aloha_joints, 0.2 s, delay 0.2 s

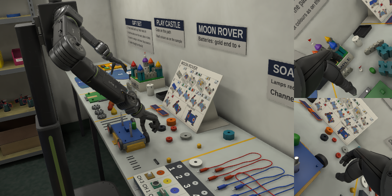R joints -48 71 -3 100 27 -8 38, 299 -451 892, 0 1 -100, 99 13 0, 27, tips 12 19 105, 20 59 105, 5 59 105, -9 33 56, -18 34 49. L joints 78 79 -126 111 13 -24 77, 410 356 962, 0 0 -100, -98 18 0, 81, tips 13 10 103, 18 -89 104, 3 -90 105, -11 -90 102, -24 -88 86. Torso joints 920. Base. Camera -78 -1470 1451, 33 88 -35, 92 -38 -9
[1.355, 1.375, -2.196, 1.936, 0.226, -0.412, 1.346, 1.00, 0.013, 0.010, 0.103, 0.018, -0.089, 0.104, 0.003, -0.090, 0.105, -0.011, -0.090, 0.102, -0.024, -0.088, 0.086, -0.841, 1.235, -0.045, 1.739, 0.477, -0.134, 0.666, 0.34, 0.012, 0.019, 0.105, 0.020, 0.059, 0.105, 0.005, 0.059, 0.105, -0.009, 0.033, 0.056, -0.018, 0.034, 0.049, 0.920, 0.000, 0.000, 0.000]

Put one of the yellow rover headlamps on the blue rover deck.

[1.357, 1.376, -2.198, 1.937, 0.227, -0.413, 1.345, 1.00, 0.013, 0.010, 0.103, 0.018, -0.089, 0.104, 0.003, -0.090, 0.105, -0.011, -0.090, 0.102, -0.024, -0.088, 0.086, -0.170, 1.353, -0.817, 1.270, 0.411, 0.183, 0.993, 0.34, 0.012, 0.020, 0.105, 0.020, 0.059, 0.105, 0.005, 0.060, 0.105, -0.009, 0.033, 0.056, -0.018, 0.034, 0.049, 0.920, 0.000, 0.000, 0.000]
